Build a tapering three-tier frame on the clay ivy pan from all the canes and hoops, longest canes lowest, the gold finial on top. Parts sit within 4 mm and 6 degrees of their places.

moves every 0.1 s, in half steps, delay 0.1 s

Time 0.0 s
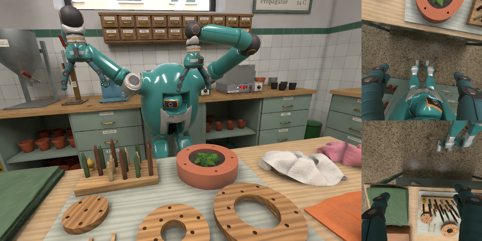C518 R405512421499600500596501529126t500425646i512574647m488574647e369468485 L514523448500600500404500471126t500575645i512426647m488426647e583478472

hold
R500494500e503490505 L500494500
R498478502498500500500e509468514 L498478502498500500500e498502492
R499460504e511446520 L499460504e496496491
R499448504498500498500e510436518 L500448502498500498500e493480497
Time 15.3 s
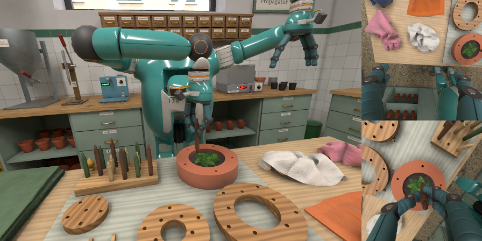C518 R516546375497600503437496578003t500490646i512510647m488510647e447483379 L594500403500600500402500481126t500575645i512426647m488426647e629466464

R599494500500518500500
R593496501498516500500
R563510502498510498500
R531518501500506498500
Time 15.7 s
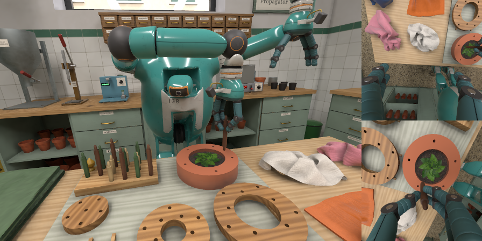C518 R537545375497600504448495585003t500490646i512510647m488510647e466484384 L595500403500600500402500481126t500575645i512426647m488426647e629465464

R510514498
hold
hold
hold
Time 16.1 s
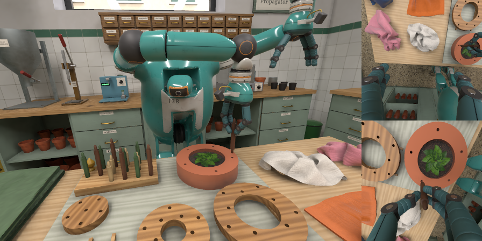C518 R539547375498600504449496586003t500490646i512510647m488510647e467485384 L594500403500600500402500482126t500575645i512426647m488426647e629466464

hold
hold
R498512500498500500500
R500522500496500499500
R500524500
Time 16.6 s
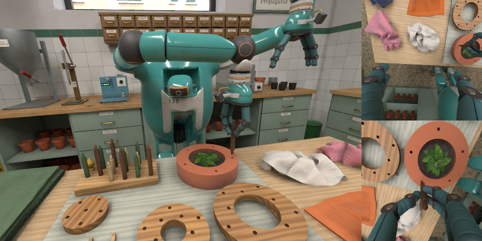C518 R539550375498600502449497586003t500490646i512510647m488510647e467486384 L594500403500600500402500481126t500575645i512426647m488426647e629466464

R500522500
R500524502
R500524500
R500514500
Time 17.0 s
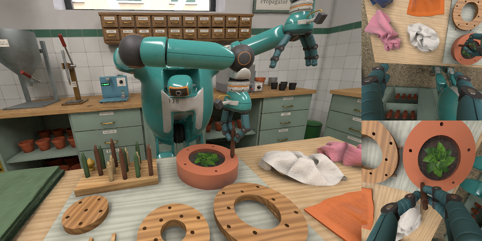C518 R539555375498600502449498586003t500490646i512510647m488510647e467489384 L594500403500600500402500481126t500575645i512426647m488426647e629466464

R500504500
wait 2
Rt500502499i500498499m500498499
Rt500499500i500499500m500500501
Rt500498500i500502500m500502500
Rt500497500i500503500m500503500
Rt500497500i500505500m500504500
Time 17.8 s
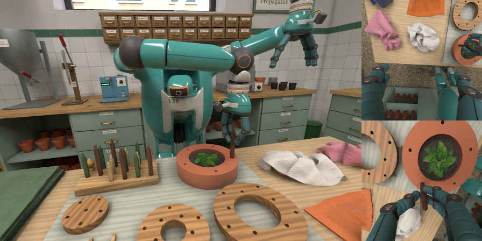C518 R539555375498600502449498586006t500488646i512512647m488512647e467489384 L594500403500600500402500481126t500575645i512426647m488426647e629466464

Rt500492500i500508500m500508500
Rt500494500i500506500m500505500
Rt500496499i500503499m500503499
hold
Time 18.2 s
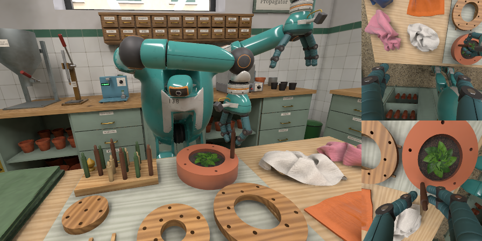C518 R539555375498600502449498586019t500482646i512518647m488518647e467489384 L594500403500600500402500481126t500575645i512426647m488426647e629466464

hold
R500488500
R500464500
R489444498
R469436495
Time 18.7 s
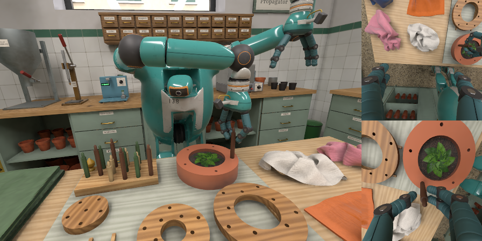C518 R539550375499600502449498586019t500481645i512518646m488518646e466485383 L594500403500600500402500481126t500575645i512426647m488426647e629466465

R441450489
R415478486
R396498485e400488482
R392504484
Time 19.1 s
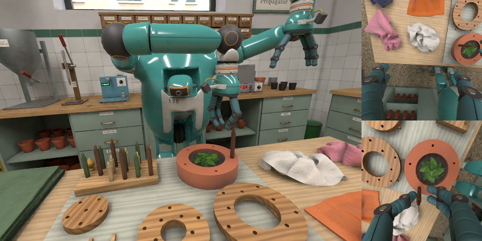C518 R524542373499600501449498586019t500481645i512518646m488518646e448480380 L594500403500600500402500481126t500575645i512426647m488426647e629466464

R394504483
R394504483
R396502483
R394504483
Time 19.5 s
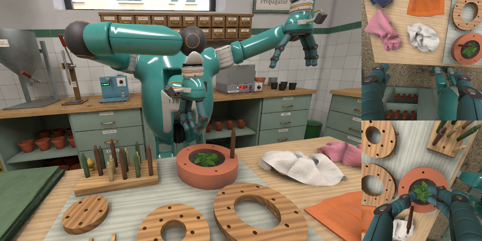C518 R500543369499600501449498586019t500481645i512518646m488518646e425480380 L594500403500600500402500481126t500575645i512426647m488426647e629466465

R393504481
R395504481
R415516486
R446536493
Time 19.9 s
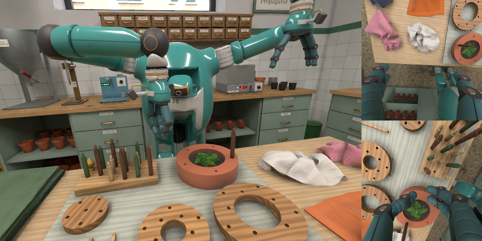C518 R477544365499600502449498586019t500481645i512518646m488518646e405480386 L594500403500600500402500481126t500575645i512426647m488426647e629465465

R475550496
R492554499
R500554500500500500500e503520495
R500556500
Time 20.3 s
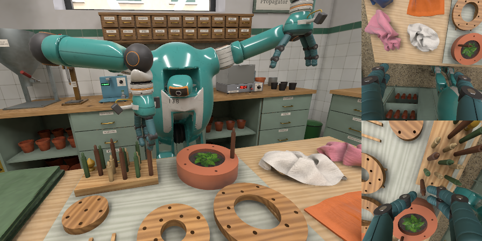C518 R472555365498600502449497586019t500481645i512518646m488518646e403485386 L594500403500600500402500481126t500575645i512426647m488426647e629466464

R500552500
R500544500
R502532500
hold
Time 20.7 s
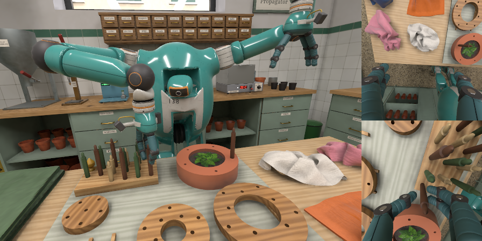C518 R472565365498600502449497586019t500481645i512518646m488518646e404490386 L594500403500600500402500481126t500575645i512426647m488426647e629466464

hold
R498500500
hold
hold
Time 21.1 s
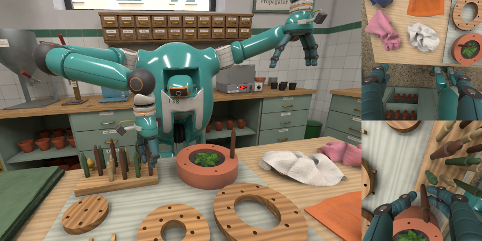C518 R472566365498600502449498586019t500481645i512518646m488518646e404491386 L594500403500600500402500481126t500575645i512426647m488426647e629466464

Rt500504500i500497500m500496500
Ri500496500m500495500
Rt500504500
Rt500504500i500496500m500495500
Rt500504500i500496500m500495500
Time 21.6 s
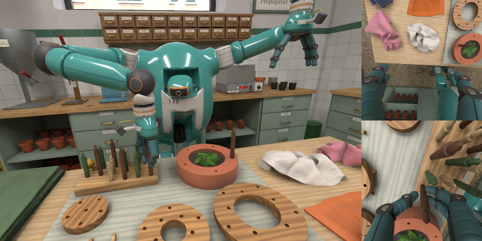C518 R472566365498600502449498586011t500485645i512514646m488514647e404491386 L594500403500600500402500481126t500575645i512426647m488426647e629466464

Rt500504500i500496500m500495500
Rt500502500i500496500m500499500
Rt500499500i500496500
Rt500503499i500499500m500497499
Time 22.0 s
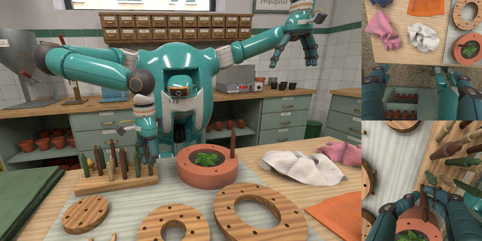C518 R472566365498600502449498586005t500488646i512511646m488511647e404491386 L594500403500600500402500481126t500575645i512426647m488426647e629466464

hold
R500498500t500505498m500496499
R500484500i500499499
R502466500i500498499
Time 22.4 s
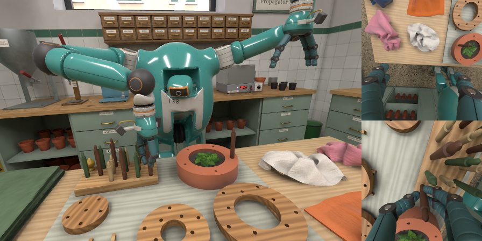C518 R472566365498600502449497586004t500489645i512511647m488510647e404490386 L594500403500600500402500481126t500575645i512426647m488426647e629466464

R507450503t500503499i500497499
R516444510
R543450527
R574462542
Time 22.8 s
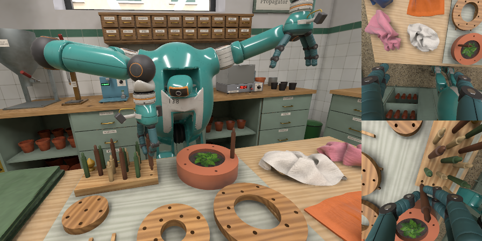C518 R475555366499600502449498586004t500489645i512511646m488509647e406485385 L594500403500600500402500481126t500575645i512426647m488426647e629466464

R592476552e575488475
R594488555e585492476
R595492557502500500500e590496479
R595492557
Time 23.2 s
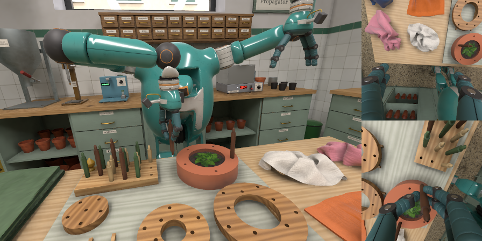C518 R495550378498600502449498586004t500489645i512511646m488509647e425483380 L595500403500600500402500481126t500575645i512426647m488426647e629466464

R594488555500500500500
R594490555
R592492556
R586494553
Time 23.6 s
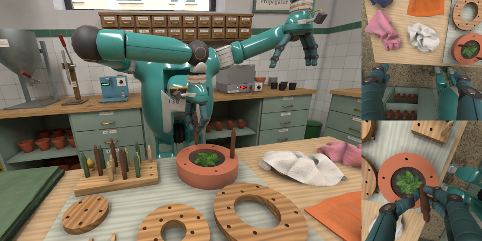C518 R516548390498600502449497586004t500489645i512511646m488509647e446483379 L594500403500600500402500481126t500575645i512426647m488426647e629466464

R561506537
R534516519
R511514506
R502506502
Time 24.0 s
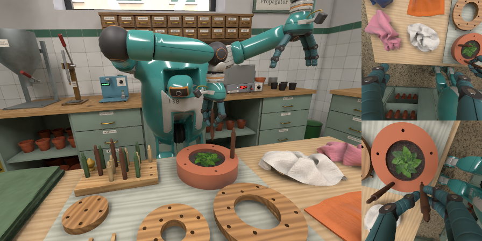C518 R527550397498600502449497586004t500489645i512511646m488509647e456484381 L594500403500600500402500481126t500575645i512426647m488426647e629466464

hold
hold
hold
R500516498502500502500
R500530498505500503500
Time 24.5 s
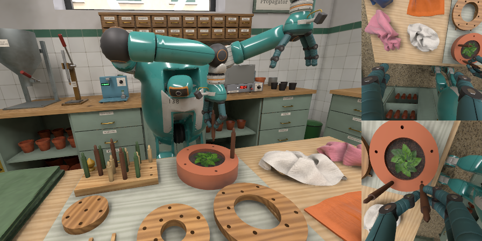C518 R527551397498600502449497586004t500489645i512511646m488509647e456485380 L594500403500600500402500481126t500575645i512426647m488426647e629466464

R500532500
R502524500
R500526502
R500528502
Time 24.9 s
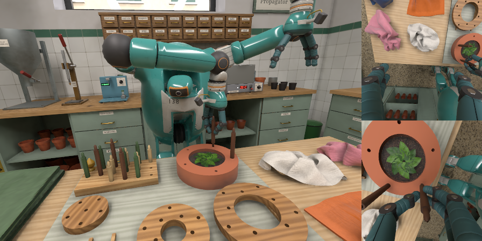C518 R528557397497600504449495586004t500489645i512511646m488509647e457489380 L594500403500600500402500481126t500575645i512426647m488426647e629466464

R500518500
hold
hold
hold
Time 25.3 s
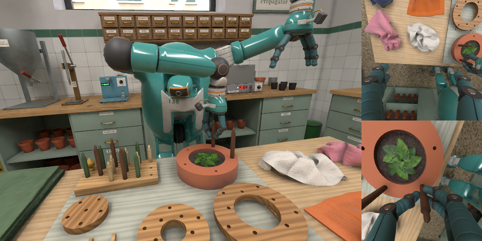C518 R528560397497600504449495586004t500489645i512510646m488509647e457490381 L594500403500600500402500481126t500575645i512426647m488426647e629466464

Rt500501500i500499500m500499500
Rt500499500i500499500m500499500
Rt500498500i500502500m500502500
Rt500497500i500503500m500503500
Rt500496500i500505500m500505500
Rt500495500i500507500m500508500
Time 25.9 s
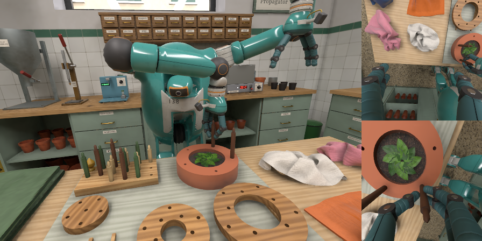C518 R527560397497600504449495586008t500487645i512512647m488511647e457490380 L594500403500600500402500481126t500575645i512426647m488426647e629466464

Ri500504500m500506500
Rt500497500
Rm500501500
hold
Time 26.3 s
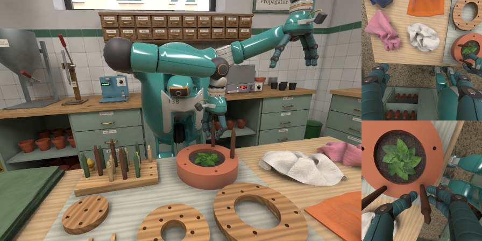C518 R527560397497600504449495586018t500482645i512517647m488517647e457490380 L594500403500600500402500481126t500575645i512426647m488426647e629466464

R500488500
R500466500
R500440498
R497416496
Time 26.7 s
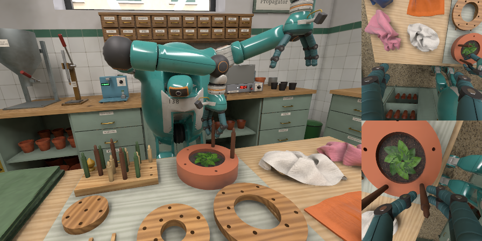C518 R527555397497600504449495586019t500482645i512517647m488518647e457486380 L594500403500600500402500481126t500575645i512426647m488426647e629466464

R476424488500494500500
R440458471500486500500
R414488460500482500500
R405500455500480500500
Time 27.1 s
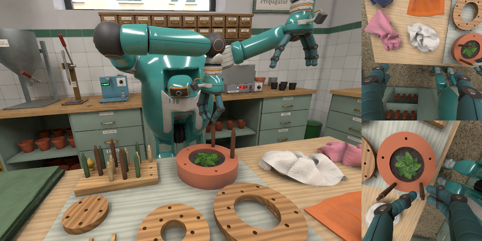C518 R519542393497600504443495582019t500482645i512517647m488518647e444480379 L595500403500600500402500481126t500575645i512426647m488426647e629466464

R405502453500480500500
R407502455500480500500
R407502455500480498500
R405504455500480498500e406496522
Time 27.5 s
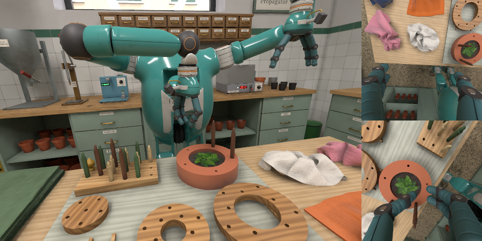C518 R498543383497600503431496573019t500482645i512517647m488518647e422481380 L594500403500600500402500481126t500575645i512426647m488426647e629466464

R405504455498480500500
R407502455498480500500
R407504455500478500500
R407502453500478500500
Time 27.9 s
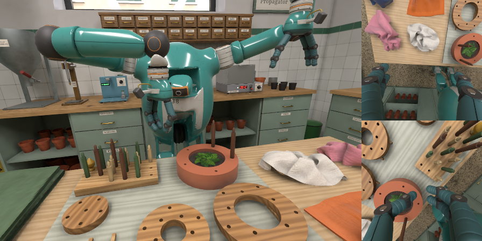C518 R477543373498600502421497561019t500482645i512517647m488518647e403481387 L594500403500600500402500481126t500575645i512426647m488426647e629466464

R407502453498480500500
R407502455498480500500
R427514465500484500500
R458538481500490500500
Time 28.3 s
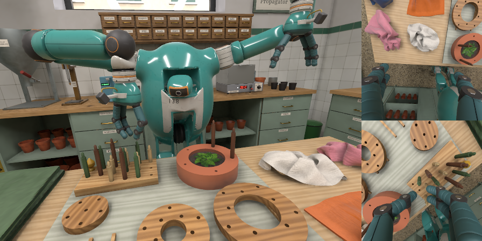C518 R456544363498600501413497549019t500482645i512517647m488518647e390481395 L594500403500600500402500481126t500575645i512426647m488426647e629466465

R485552492
R497554496e500516498
R500550500
R500544502
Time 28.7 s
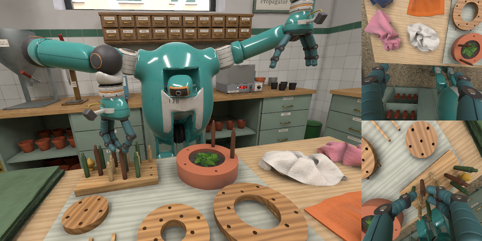C518 R453555361497600501411497546019t500482645i512517647m488518647e390485395 L594500403500600500402500481126t500575645i512426647m488426647e629465465

R500532502
R500514500
hold
hold
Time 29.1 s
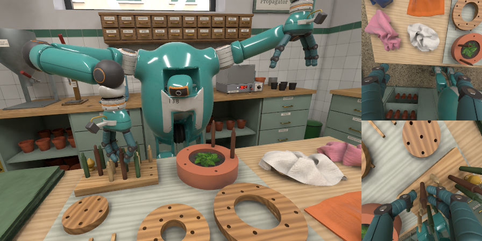C518 R453560361497600501411497546019t500482645i512517647m488518647e390487394 L594500403500600500402500481126t500575645i512426647m488426647e629465465

Rt500504500i500496500m500495500
Rt500505500i500495500m500494500
Rt500505500i500495500
Rt500505500i500495500m500494500
Rt500505500i500495500m500494500
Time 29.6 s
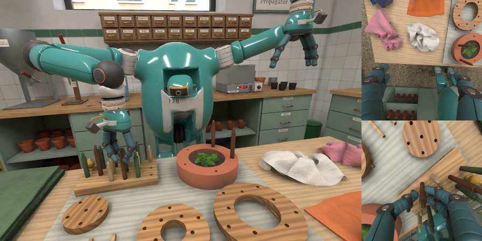C518 R453560361497600501411497546009t500486645i512513647m488512647e390487394 L594500403500600500402500481126t500575645i512426647m488426647e629465465

Rt500501500i500495500m500499500
Rt500499500i500495500
Rt500502499i500499499m500496498
Rt500506498i500499499m500494498
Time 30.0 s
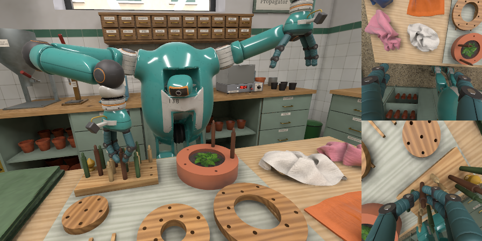C518 R453560361497600501411497546006t500487646i512508647m488511647e390487394 L594500403500600500402500481126t500575645i512426647m488426647e629465465

hold
R500498500
R500484500i500499499
R500466500
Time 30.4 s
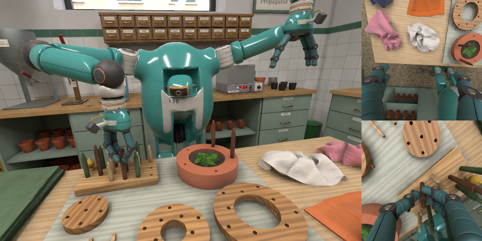C518 R453560361497600501411497546004t500489646i512508646m488511647e390487395 L594500403500600500402500481126t500575645i512426647m488426647e629466464

R500450500t500504499
R500438498
R504418499
R514406498
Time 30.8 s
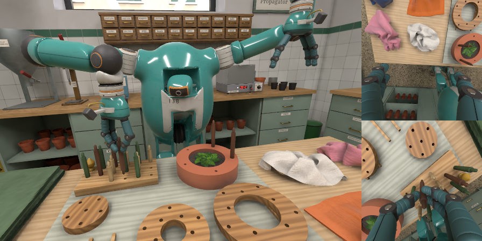C518 R453548361497600501411497546003t500489646i512507646m488511647e389481396 L594500403500600500402500481126t500575645i512426647m488426647e629465465

R542416495500506500500
R572440496500512500500
R592474495500516502500e578486455
R604500493500520502500e589496453
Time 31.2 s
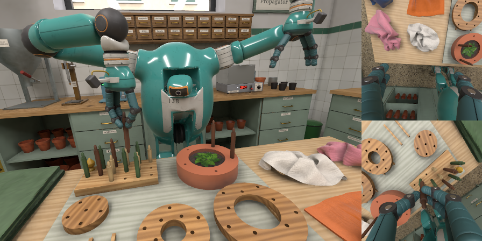C518 R464532361498600501414498551003t500489646i512507646m488511648e400476389 L594500403500600500402500481126t500575645i512426647m488426647e629466464

R608512492500520500500e594506458
R607514494500520500500
R607516494500518500500
R609520494500518500500
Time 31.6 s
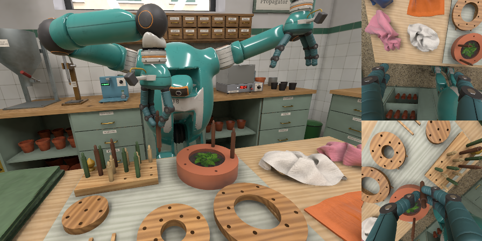C518 R488534359497600502423496564003t500489646i512507646m488511648e422478381 L594500403500600500402500481126t500575645i512426647m488426647e629465465

R608518492500518500500t500504498i500500501
R606516492500518500500
R600518493498518500500
R590522495498518500500
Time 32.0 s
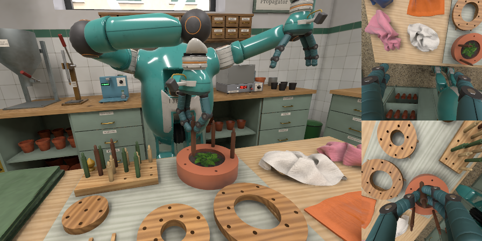C518 R511538357497600503433495574003t500489646i512508647m488511648e446480379 L594500403500600500402500481126t500575645i512426647m488426647e629465464

R560530496
R526536500500504498500
R504526499
hold
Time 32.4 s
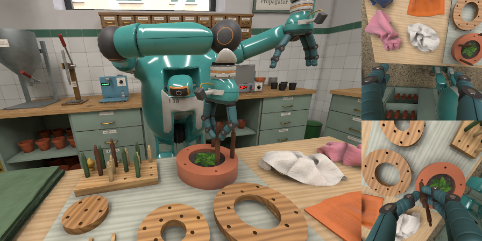C518 R522545357497600503438496578003t500489645i512508647m488511648e454484380 L595500403500600500402500482126t500575645i512426647m488426647e629466464

R500500500
hold
hold
hold
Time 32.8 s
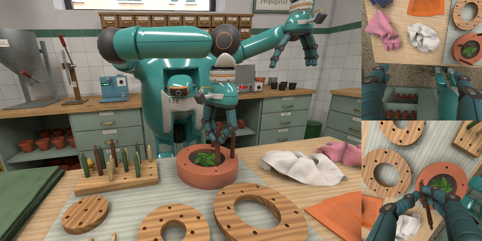C518 R522545357497600503438496578003t500489645i512508647m488511648e454484380 L594500403500600500402500481126t500575645i512426647m488426647e629465465

R498512500502500500500
R496524503506500501500
R496528503
R498524500
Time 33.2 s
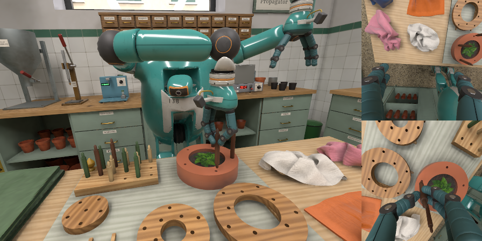C518 R522548357497600506438494578003t500489645i512508647m488511648e454487380 L594500403500600500402500481126t500575645i512426647m488426647e629466465

R500524500
R500526502
R500518500
hold
